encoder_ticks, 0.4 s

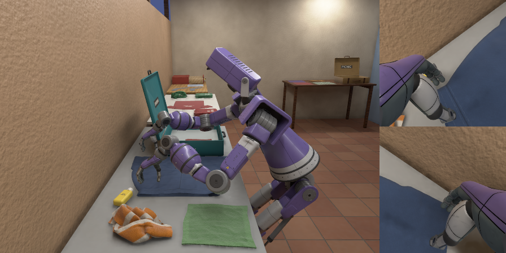R joints 85 33 -45 85 30 -81 37, 657 -217 90, -2 -8 -100, 99 -10 -1, 63, tips 15 8 125, 21 86 126, 4 86 125, -12 87 122. L joints 67 22 -31 103 18 -90 33, 590 134 68, 0 0 -100, -100 -1 0, 62, tips 15 -8 125, 21 -85 125, 4 -86 125, -12 -87 121. Torso joints 361. Base. Camera 333 1331 683, 5 -96 -28, -100 -4 -2
3017,2421,1531,3010,2395,1126,2471,63,15,8,125,21,86,126,4,86,125,-12,87,122,2809,2301,1698,3216,2251,1028,2427,62,15,-8,125,21,-85,125,4,-86,125,-12,-87,121,361,0,0,2048

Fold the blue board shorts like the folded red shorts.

3064,2343,1505,2767,2389,1272,2397,63,15,8,125,21,86,125,4,86,125,-12,87,122,2808,2306,1703,3160,2256,1084,2405,63,15,-8,125,21,-85,125,4,-86,125,-12,-87,121,360,0,0,2048
